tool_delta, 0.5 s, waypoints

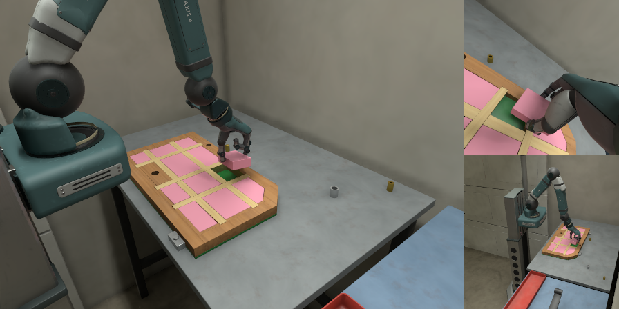R -14 429 782, -12 99 1, 88 11 47, 36, tips 15 12 124, 15 82 125, 7 44 66. Base. Camera 524, -2 48 88, 100 5 0

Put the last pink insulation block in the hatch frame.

R538490519503497486486t501505499i501495499m500500500
